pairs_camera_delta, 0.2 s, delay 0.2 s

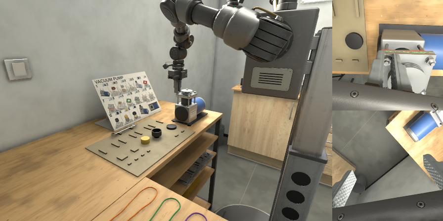R 376 -482 1081, 0 94 34, -91 13 -39, 110. L 65 -115 1064, 0 94 34, 73 -23 64, 12. Base. Camera 444, 0 -94 -34

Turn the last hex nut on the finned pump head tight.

R: position x=+1 y=+0 z=-1 rotation rx=+0.1 ry=+0.0 rz=+0.0 | L: position x=+4 y=+0 z=-1 rotation rx=-0.5 ry=+31.7 rz=+11.4 grip=-4 | base forward=+0 left=+0 turn_left=+0.0
